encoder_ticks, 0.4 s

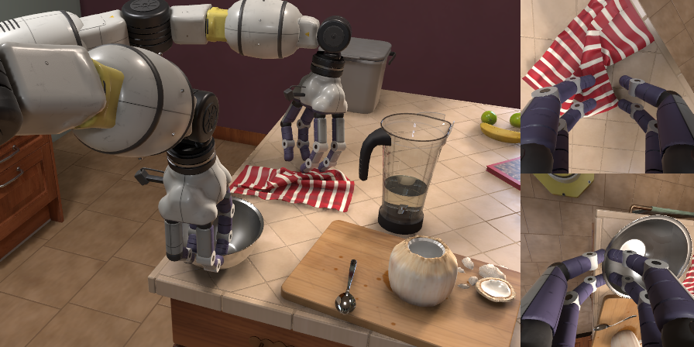R joints 127 12 -124 100 -53 52 173, 642 25 77, 5 20 -98, 26 94 21, 0, tips 30 -10 231, 29 13 232, -29 16 233, -29 -7 230. L joints 99 32 -103 44 -71 98 132, 883 506 43, -16 -10 -98, -50 86 -1, 50, tips 30 37 235, 29 -38 234, -29 -38 234, -29 38 234. Torso joints 582. Camera 722 -990 816, 2 88 -48, 100 -1 2
3491,2187,637,3188,1443,2638,4013,0,30,-10,231,29,13,232,-29,16,233,-29,-7,230,3172,2410,875,2543,1239,3158,3544,50,30,37,235,29,-38,234,-29,-38,234,-29,38,234,582

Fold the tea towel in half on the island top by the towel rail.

3491,2186,636,3187,1443,2637,4014,0,28,9,222,31,-22,212,-27,-23,210,-27,20,217,3178,2429,873,2579,1231,3144,3560,50,30,37,235,29,-38,234,-29,-37,234,-29,38,234,582
